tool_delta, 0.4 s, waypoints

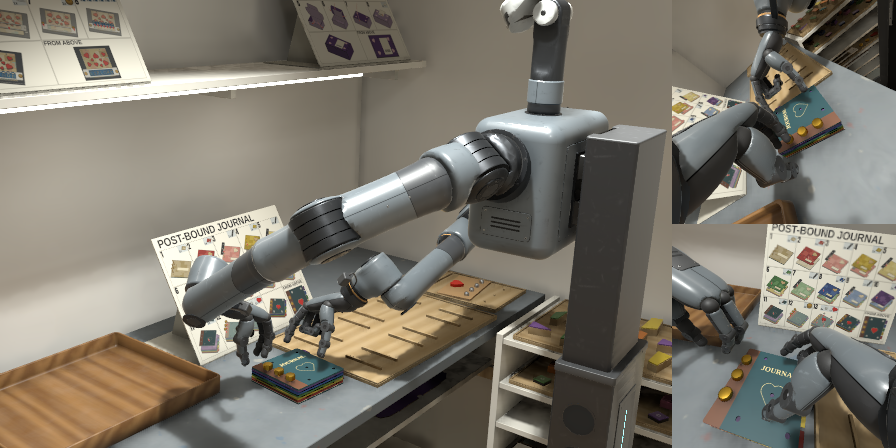R -43 725 1619, -34 87 -36, -69 3 73, 54, tips 17 -1 124, 28 94 125, 6 44 75, -13 40 66. L -149 716 1538, 1 100 2, -58 2 -82, 32, tips 17 -23 123, 26 -71 124, 6 -71 124, -13 -40 66. Base. Camera 806, 1 27 96, 100 -3 0

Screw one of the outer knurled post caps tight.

R492499506499503505499t500499500i500500499m500500500r500500500 L499453511502501516504t500502501i500498501m500498500r500500502 B500500500
